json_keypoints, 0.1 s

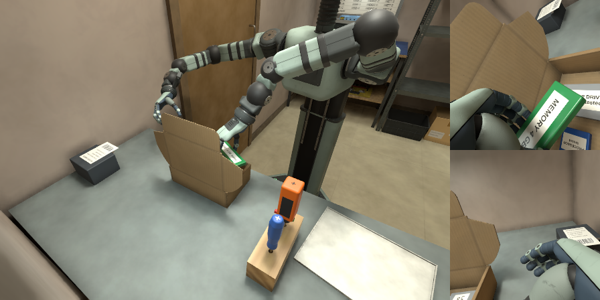R 589 -270 965, 6 86 -50, 100 -7 0, 60, tips 12 3 105, 18 75 106, 4 75 105, -11 76 102. L 561 31 956, 0 -1 -100, -96 28 0, 39, tips 13 -10 104, 18 -62 105, 3 -61 106, -10 -60 102. Base. Camera 927 461 1391, -51 -61 -61, -76 65 -2
{"right": {"points": [581.2, -373.2, 1025.8, 548.7, -266.9, 965.5, 628.5, -272.7, 965.3], "thumb": [12.4, 2.6, 104.7], "index": [17.7, 75.2, 105.7], "middle": [3.6, 75.4, 105.2], "ring": [-10.5, 75.7, 101.9]}, "left": {"points": [561.3, 31.8, 1076.1, 533.1, 39.1, 956.1, 589.5, 22.7, 956.2], "thumb": [13.1, -10.3, 104.5], "index": [17.9, -62.2, 105.0], "middle": [3.3, -60.9, 105.5], "ring": [-10.5, -60.2, 101.9]}, "base": [0.0, 0.0, 0.000]}

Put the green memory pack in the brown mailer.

{"right": {"points": [581.0, -372.8, 1026.1, 548.5, -266.6, 965.6, 628.4, -272.3, 965.6], "index": [17.7, 75.4, 105.7], "middle": [3.6, 75.6, 105.2], "ring": [-10.5, 75.9, 101.9]}, "left": {"points": [577.8, -7.9, 1037.3, 556.5, -3.3, 917.3, 598.9, -14.1, 917.3], "thumb": [11.7, -32.3, 100.5], "index": [17.6, -55.6, 103.6], "middle": [3.7, -51.0, 102.5], "ring": [-9.8, -56.6, 101.0]}}
